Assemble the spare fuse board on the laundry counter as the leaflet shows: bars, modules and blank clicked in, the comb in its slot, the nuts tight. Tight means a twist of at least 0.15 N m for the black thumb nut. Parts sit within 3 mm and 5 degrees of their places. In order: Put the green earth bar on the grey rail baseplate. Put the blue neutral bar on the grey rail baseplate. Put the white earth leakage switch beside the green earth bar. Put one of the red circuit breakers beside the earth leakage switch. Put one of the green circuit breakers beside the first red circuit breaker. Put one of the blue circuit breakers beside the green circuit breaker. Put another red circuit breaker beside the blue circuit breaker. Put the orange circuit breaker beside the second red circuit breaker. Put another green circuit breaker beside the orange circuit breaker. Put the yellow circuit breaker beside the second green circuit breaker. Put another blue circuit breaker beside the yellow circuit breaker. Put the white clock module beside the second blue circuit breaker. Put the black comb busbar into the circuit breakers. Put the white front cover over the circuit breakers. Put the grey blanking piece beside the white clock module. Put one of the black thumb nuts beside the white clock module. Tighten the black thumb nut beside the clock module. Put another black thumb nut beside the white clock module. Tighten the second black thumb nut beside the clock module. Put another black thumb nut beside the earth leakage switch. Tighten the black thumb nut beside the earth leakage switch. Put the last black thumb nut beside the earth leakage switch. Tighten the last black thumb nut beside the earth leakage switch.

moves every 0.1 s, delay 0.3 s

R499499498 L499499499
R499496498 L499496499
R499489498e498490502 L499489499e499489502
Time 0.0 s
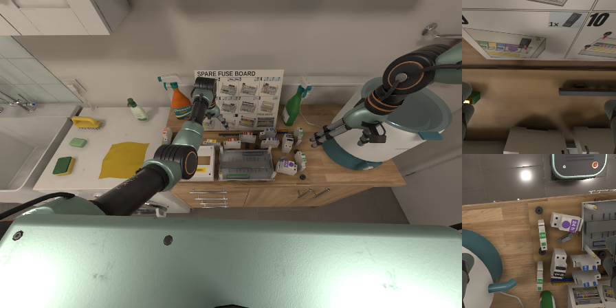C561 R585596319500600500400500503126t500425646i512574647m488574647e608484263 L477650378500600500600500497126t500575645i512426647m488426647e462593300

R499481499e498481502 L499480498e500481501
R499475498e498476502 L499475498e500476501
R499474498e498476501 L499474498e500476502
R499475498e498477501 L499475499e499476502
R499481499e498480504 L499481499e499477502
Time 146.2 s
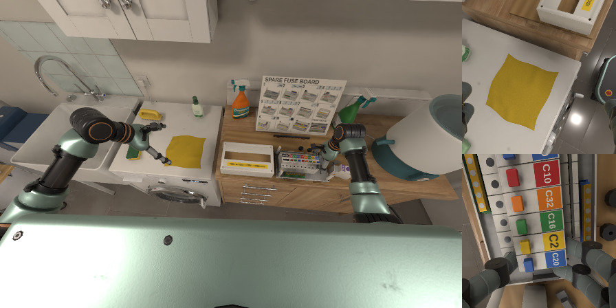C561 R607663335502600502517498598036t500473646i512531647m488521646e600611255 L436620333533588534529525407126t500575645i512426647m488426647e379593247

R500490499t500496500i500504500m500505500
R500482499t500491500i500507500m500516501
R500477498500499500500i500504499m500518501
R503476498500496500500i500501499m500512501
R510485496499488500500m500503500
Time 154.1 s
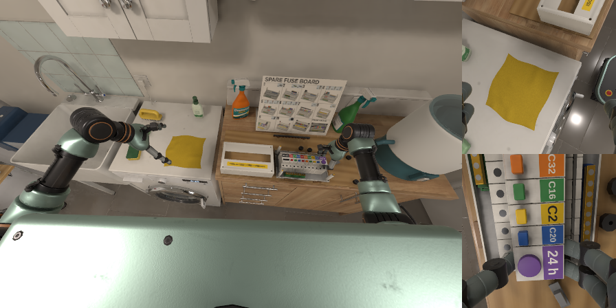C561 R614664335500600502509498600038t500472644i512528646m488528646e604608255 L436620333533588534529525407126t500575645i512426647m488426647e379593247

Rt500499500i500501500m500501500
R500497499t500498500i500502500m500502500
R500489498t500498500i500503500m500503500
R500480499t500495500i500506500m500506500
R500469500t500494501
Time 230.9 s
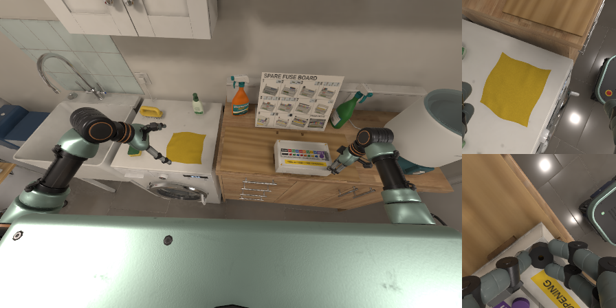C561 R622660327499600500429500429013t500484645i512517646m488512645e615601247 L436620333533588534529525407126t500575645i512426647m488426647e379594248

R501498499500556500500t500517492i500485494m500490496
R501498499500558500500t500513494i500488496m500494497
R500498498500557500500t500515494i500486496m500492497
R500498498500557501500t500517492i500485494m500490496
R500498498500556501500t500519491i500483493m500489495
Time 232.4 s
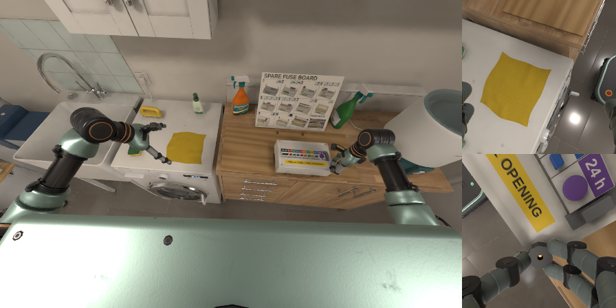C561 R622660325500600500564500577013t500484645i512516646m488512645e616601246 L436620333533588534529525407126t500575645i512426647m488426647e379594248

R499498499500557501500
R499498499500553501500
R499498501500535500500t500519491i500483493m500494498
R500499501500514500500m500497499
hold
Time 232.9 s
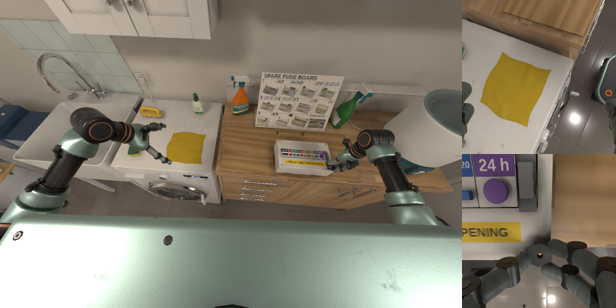C561 R621660325499600500599501486011t500484645i512516646m488508643e616601245 L436620333533588534529525408126t500575645i512426647m488426647e379594248

hold
R501498501501499500500t500514494i500486495m500498500
R501498501501498500500t500505499i500495499m500499500
R501498501500498500500t500499500i500501500m500501500
R501497502t500498500i500502500m500502500
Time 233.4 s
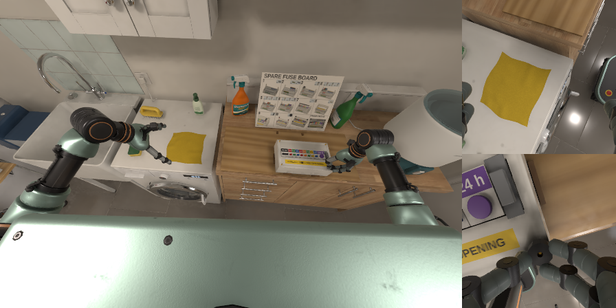C561 R621660325499600500594500466011t500485645i512517647m488507643e616601246 L436620333533588534529525408126t500575645i512426647m488426647e379594248

R501491502t500497500i500503500m500504500
R501485502501499500500t500497499i500504499m500504500
R501483500501498500500t500495500i500504500m500510502
R503487498500496500500t500496500m500511503
R512492496500487500500
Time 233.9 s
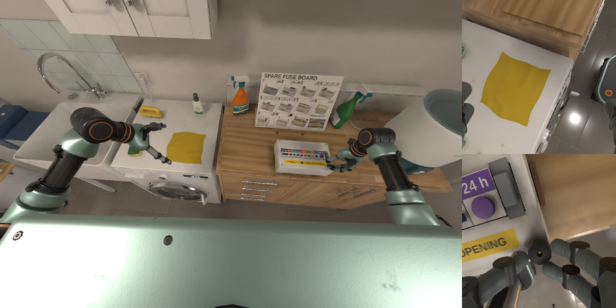C561 R622658326500600500595500468018t500481646i512520647m488511643e616600246 L436620333533588534529525407126t500575645i512426647m488426647e379594248

R522497494500476500500
R533500492500464500500
R541500491500456500500m500502500
R545499491501452500500
R544499491501453500500
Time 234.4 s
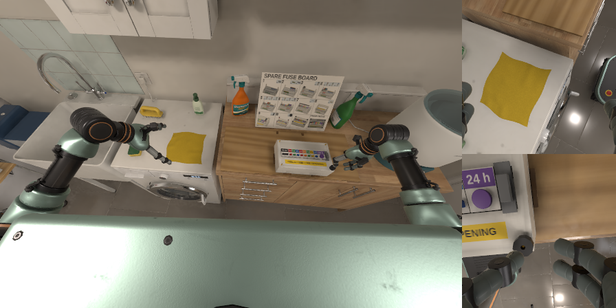C561 R628653325500600500600500492029t500476645i512523647m488521646e621595245 L436620333533588534529525407126t500575645i512426647m488426647e379594248

R543499491501454499500
R541500491501455499500
R539501492500457499500
R538508492500458499500
R536519492500460499500
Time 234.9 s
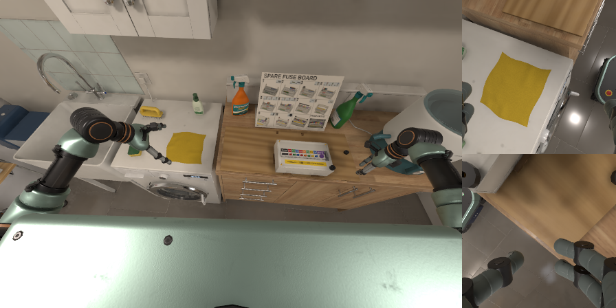C561 R650654320499600500573500568030t500476645i512523647m488523646e628585244 L436620333533588534529525407126t500575645i512426647m488426647e379594248

R533526493500463499500
R524525495501472499500
R515520496500481499500
R507511497500490499500
hold
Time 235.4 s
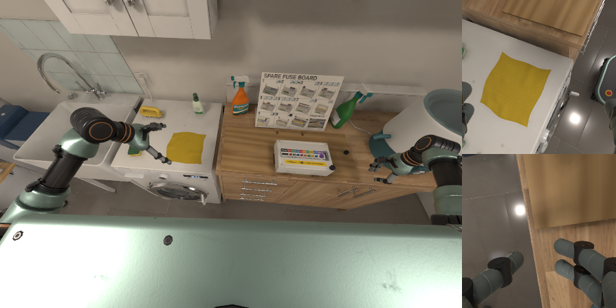C561 R669662317499600500512500599030t500476645i512523647m488523646e626586251 L436620333533588534529525408126t500575645i512426647m488426647e379594248

hold
hold
hold
hold
R499498500
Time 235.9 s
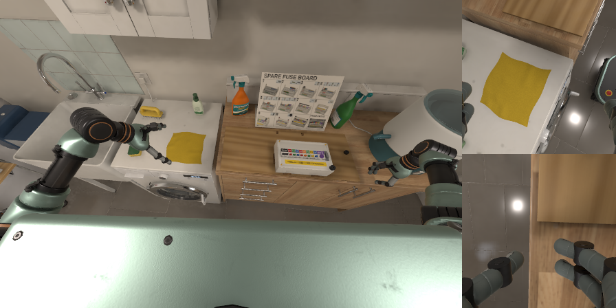C561 R672666316499600500500500600030t500476645i512523647m488523646e624588255 L436620333533588534529525407126t500575645i512426647m488426647e379594248

hold
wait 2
B506500504
B518499514
B533499525
B542499531
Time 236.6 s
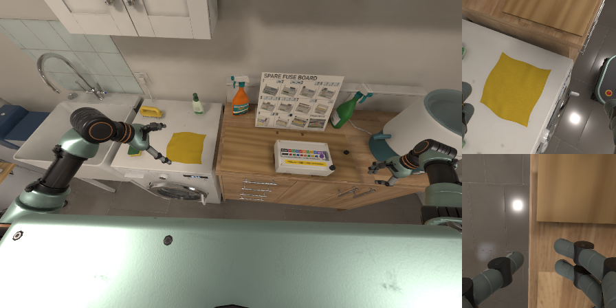C561 R672666316500600500500500600030t500476645i512523647m488523646e624588255 L436620333533588534529525407126t500575645i512426647m488426647e379594248

B543499531
B537499527
B522500516
hold
hold
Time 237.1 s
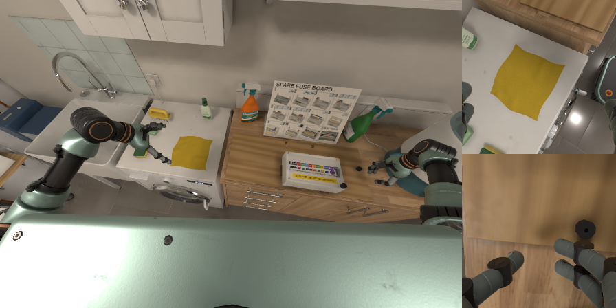C561 R672666317499600500500500600030t500476645i512523647m488523646e624588256 L436620334533588534529525408126t500575645i512426647m488426647e379594248

hold
hold
hold
hold
hold
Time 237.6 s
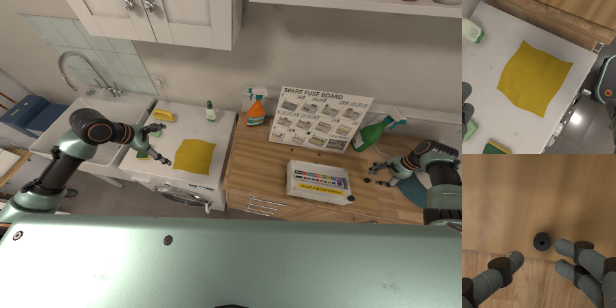C561 R673666316500600501500499600030t500476645i512523647m488523646e625588256 L436620333533588534529525408126t500575645i512426647m488426647e378592249

hold
hold
hold
hold
hold
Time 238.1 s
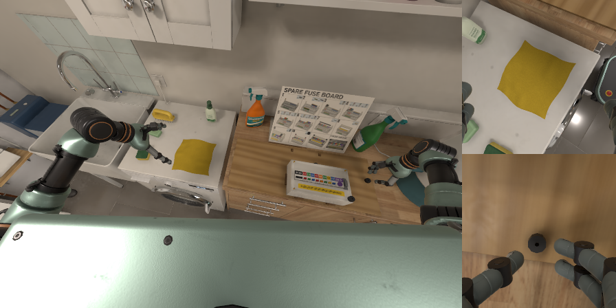C561 R672666316499600500500500600030t500476645i512523647m488523646e624588254 L436620333533588534529524407126t500575645i512426647m488426647e379594246

hold
hold
hold
R500504498
R500512498
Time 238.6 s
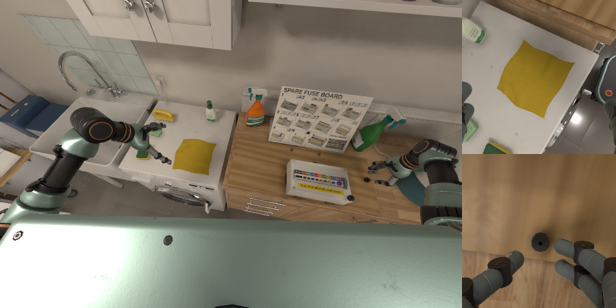C561 R672666316500600500500500600030t500476645i512523647m488523646e624588256 L436620333533588534529525407126t500575645i512426647m488426647e379594248

R500522499
R501527500500500499500
R500522500
R499512499
R500505498
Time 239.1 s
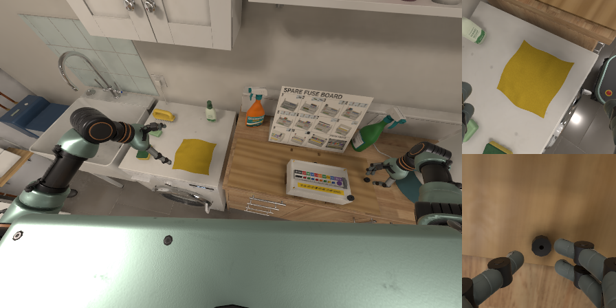C561 R673671316499600500500500600030t500476645i512523647m488523646e622589259 L436620333533588534529525408126t500575645i512426647m488426647e379594248

hold
hold
hold
Rt500504500i500495500m500497500
Rm500496500
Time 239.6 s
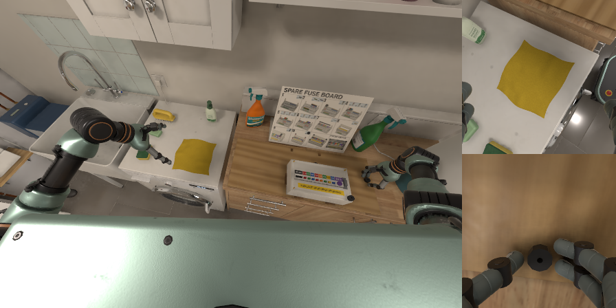C561 R673678317500600500500500600030t500476645i512523647m488523646e620590265 L436620333533588534529525408126t500575645i512426647m488426647e379594248

Rt500505500i500495500m500496500
Rt500505500i500494499m500496500
Rt500505500m500496500
Ri500494500m500496501
Rt500502500i500499500m500499500
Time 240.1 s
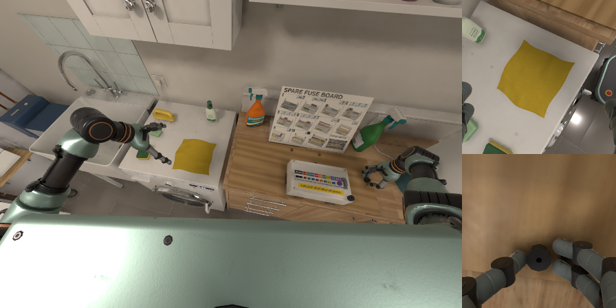C561 R673678317500600501500499600024t500480645i512521647m488520646e620590265 L436620333533588534529525407126t500575645i512426647m488426647e379594248

Rt500505498i500496499m500497499
Rt500509496i500494497m500494497
Rt500510496i500493497m500493497
R499499499500499500500t500510496i500492497m500493497
R498491499500497500500m500493498
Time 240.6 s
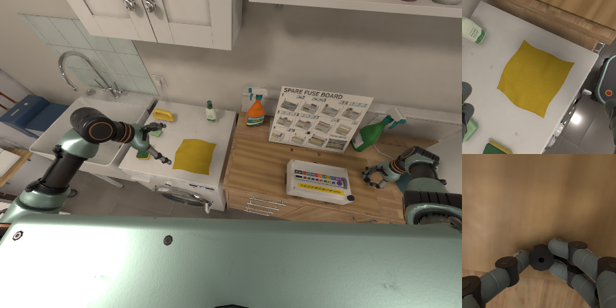C561 R673678316500600500500500600017t500483646i512517647m488517647e620590265 L436620333533588534529525407126t500575645i512426647m488426647e379594248

R497480500500494500500
R493465500500485500500
R488454501500475500500
R481453502500463500500
R476460504500453501500
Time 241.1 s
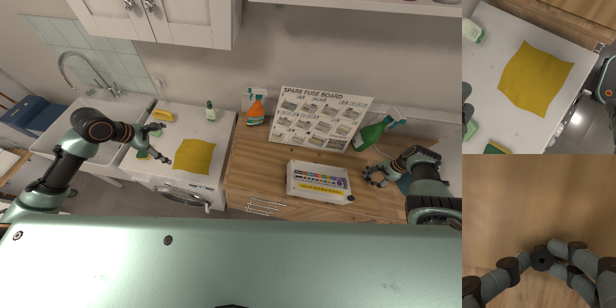C561 R672675316500600500496500600015t500485645i512516646m488516646e621590261 L436620333533588534529525407126t500575645i512426647m488426647e379594248

R473473505500446501500
R473486505500444501500
R473496505500445501500
R473499505500444500500
R474499505500445500500
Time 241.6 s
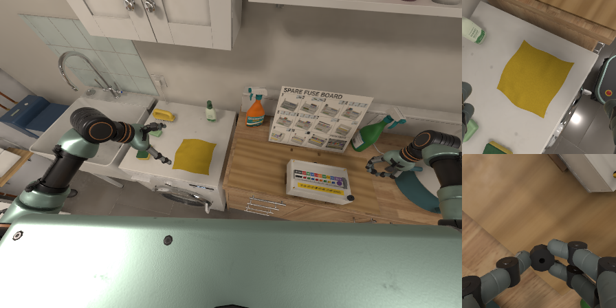C561 R661655319501600500426501567015t500485645i512516646m488516646e629585247 L436620333533588534529525407126t500575645i512426647m488426647e379594248

R472499504500443501500
R473499504500444501500
R474499505500445500500
R474499505500447500500
R476498505500450500500
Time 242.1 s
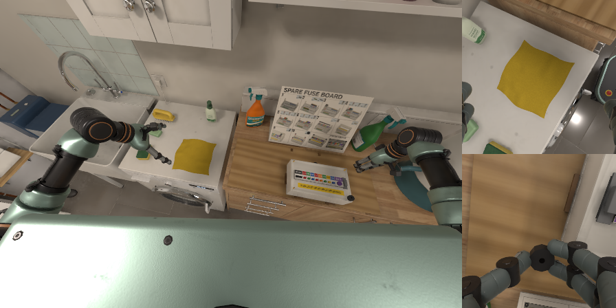C561 R647654322500600500404500472015t500485645i512516646m488516646e626588245 L436620333533588534529525407126t500575645i512426647m488426647e379594248

R481499503500461500500
R488499501500473500500
R494499500500486500500
R498499499
hold
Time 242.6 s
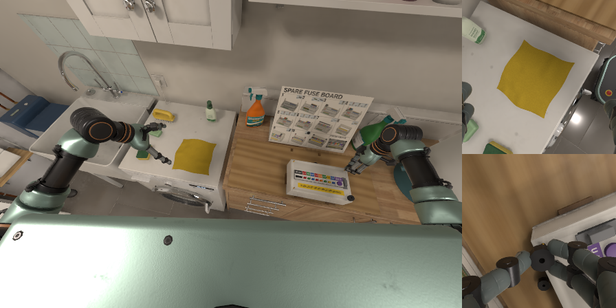C561 R637654325500600499452500412015t500485645i512516646m488516646e623592246 L436620333533588534529525407126t500575645i512426647m488426647e379594248

hold
R503501498
R505504497501500501500
R505505497
R503504497
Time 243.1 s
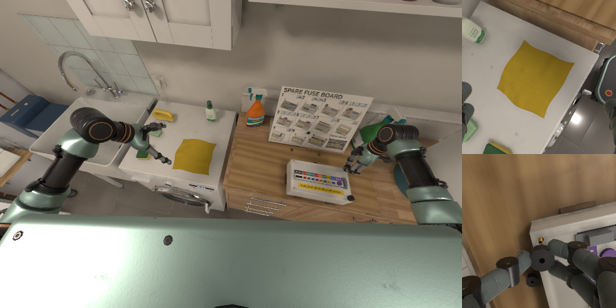C561 R635654325500600499463499407015t500485645i512516646m488516646e623593246 L436620333533588534529525407126t500575645i512426647m488426647e379594248

R501503498
R500503498
R499503499
R499503499
R500503499
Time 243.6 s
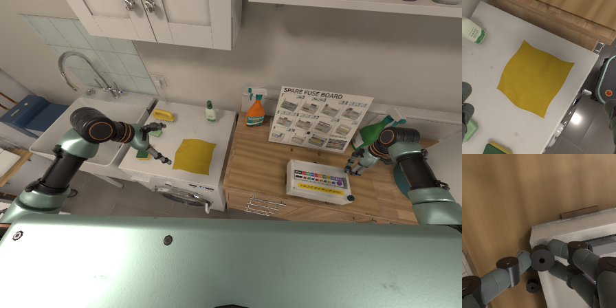C561 R637657324499600500463500407015t500485645i512516646m488516646e623593246 L436620333533588534529525407126t500575645i512426647m488426647e379594248

R500503499
hold
hold
hold
R500501499
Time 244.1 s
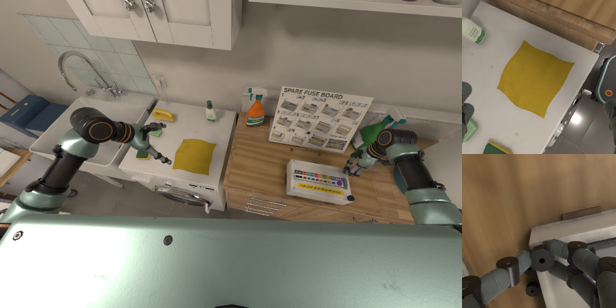C561 R637659324499600500463500407015t500485645i512516646m488516646e622594246 L436620333533588534529525407126t500575645i512426647m488426647e379594248

R500502499500504500500
R500502498500523500500
R501500498500544500500
R501500497500556500500
R500500497500558500500
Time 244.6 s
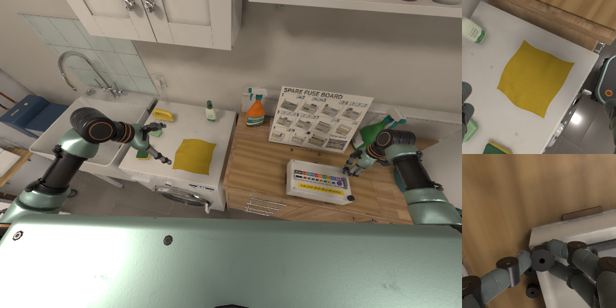C561 R637660324499600500461500408014t500485645i512516646m488516646e622594246 L436620333533588534529525407126t500575645i512426647m488426647e379594248

R500500497499558500500 L500499499
R500500496499558501500
R499500496500559501500
R499499497500558500500t500509497i500494498m500492497
R498499497499559500500
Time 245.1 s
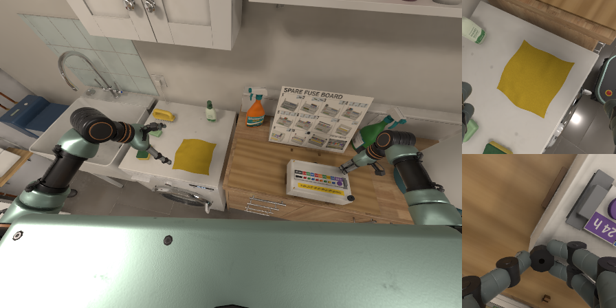C561 R637660324500600500403500474014t500485645i512516646m488516646e622594245 L436620333533588534529525407126t500575645i512426647m488426647e379594248

R498500497499558500500
R498500497500558501500
R497500497500558501500
R497499498500558501500
R497499499499558500500
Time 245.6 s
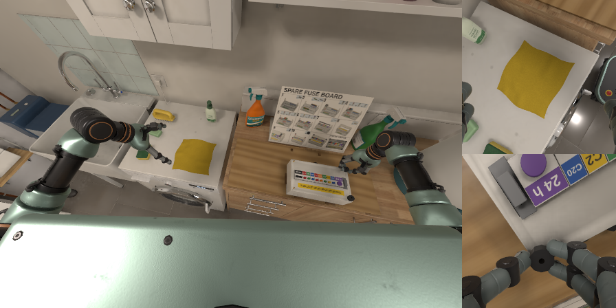C561 R637660323500600500430500571014t500484645i512516646m488516646e622594245 L436620333533588534529525407126t500575645i512426647m488426647e379594248

R497499499499558500500
R497499500500559500500
R497500500500558501500
R498500500500557501500
R498499501500558501500
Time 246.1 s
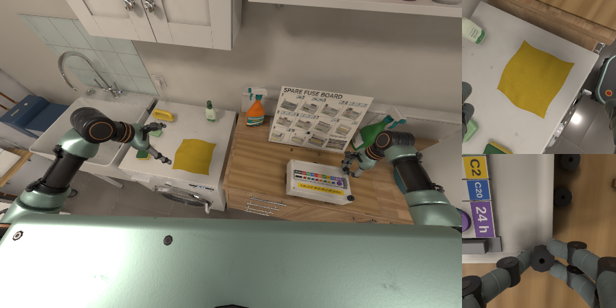C561 R636660323500600500526500597014t500485645i512516646m488516646e622594245 L436620333533588534529525407126t500575645i512426647m488426647e379594248

R498499501500559500500
R499500501500559500500
R499499501500558500500
R500499501500558501500
R500499501500559501500
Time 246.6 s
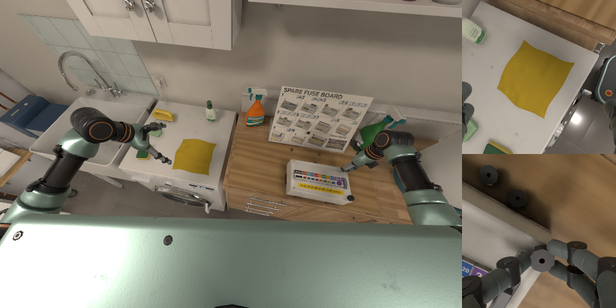C561 R636660324500600500596500527014t500485645i512516646m488516646e621595245 L436620333533588534529525407126t500575645i512426647m488426647e379594248

R501499500500557500500
R501500500500558500500
R501499500500559500500
R501499499500554500500
R501499499500535500500
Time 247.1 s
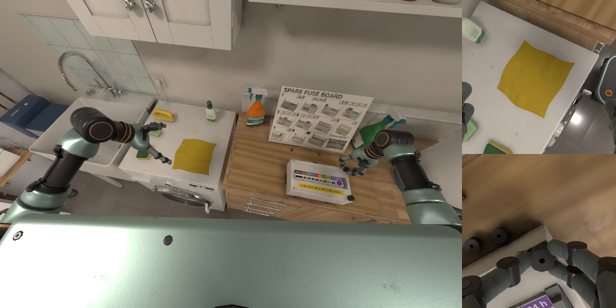C561 R636660324499600500572501430014t500485645i512516646m488516646e621595246 L436620333533588534529525407126t500575645i512426647m488426647e379594248

hold
R500499499500502500500
hold
Rt500507498i500495499m500494498
R500499498500498500500t500502499i500498499m500498499
